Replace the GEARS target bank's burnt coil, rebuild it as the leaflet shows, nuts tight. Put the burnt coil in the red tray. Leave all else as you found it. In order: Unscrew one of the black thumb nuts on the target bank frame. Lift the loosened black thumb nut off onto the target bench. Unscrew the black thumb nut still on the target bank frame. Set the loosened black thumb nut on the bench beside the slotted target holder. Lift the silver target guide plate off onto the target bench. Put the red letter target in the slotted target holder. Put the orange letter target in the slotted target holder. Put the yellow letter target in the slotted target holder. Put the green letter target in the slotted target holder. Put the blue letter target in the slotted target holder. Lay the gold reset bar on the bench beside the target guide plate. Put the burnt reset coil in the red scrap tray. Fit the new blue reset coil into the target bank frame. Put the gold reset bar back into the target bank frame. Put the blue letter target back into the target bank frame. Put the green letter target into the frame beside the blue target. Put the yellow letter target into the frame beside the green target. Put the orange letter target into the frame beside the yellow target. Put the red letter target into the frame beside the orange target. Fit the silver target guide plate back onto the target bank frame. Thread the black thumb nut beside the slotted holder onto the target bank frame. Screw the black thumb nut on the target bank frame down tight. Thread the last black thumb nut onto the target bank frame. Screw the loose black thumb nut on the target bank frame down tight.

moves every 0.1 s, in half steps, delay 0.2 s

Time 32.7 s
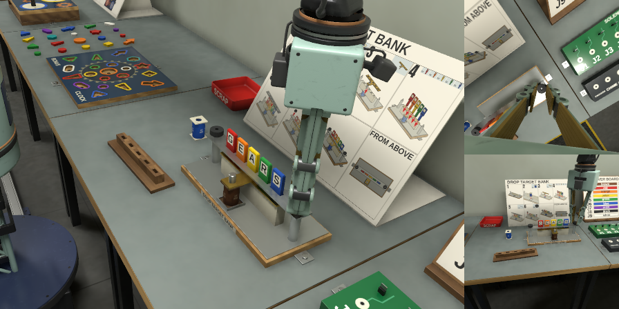C533 R532605376500600500489500401024e446459430

R500500500500414500500
R500500500500414500500
R500500500500414500500
R500500500500414500500
R500500500500414500500
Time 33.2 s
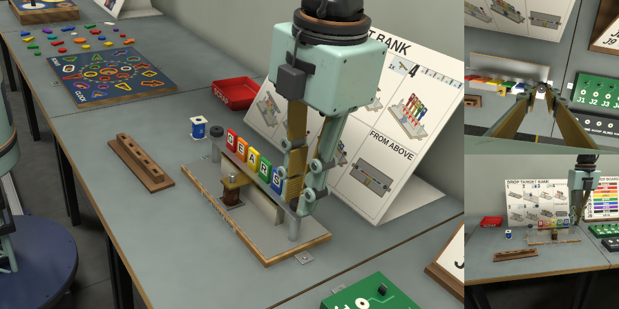C533 R532605376500600500561500421024e446459430

R500500500500414500500
R500500500500414500500
R500500500500414500500
R500500500500414500500
R500500500500412500500
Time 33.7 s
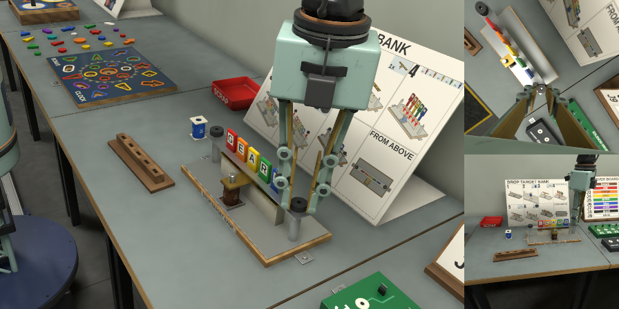C533 R532605376500600500599500487024e447459430

R500502500500414500500
R500502500500414500500
R500502500500414500500
R500502500500414500500
R500502500500414500500
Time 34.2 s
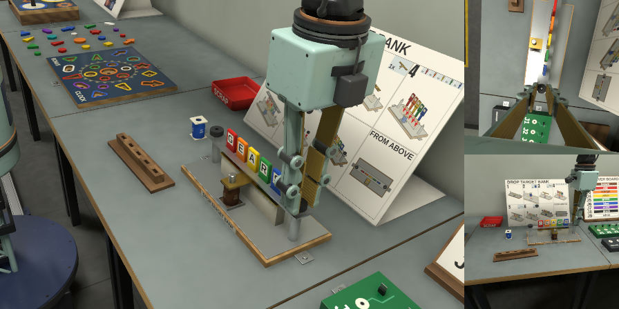C533 R532605376500600500580500560024e446459430

R500502500500412500500
R500502500500414500500
R500502500500414500500
R500502500500414500500
R500502500500414500500
